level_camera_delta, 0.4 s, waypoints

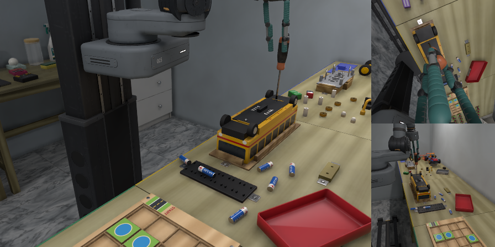R 289 181 944, 12 99 -2, 95 -12 -29, 37. Base. Camera 461, 0 42 91, 100 0 0

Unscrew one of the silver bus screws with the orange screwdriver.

R502505491499402502463 B500500500
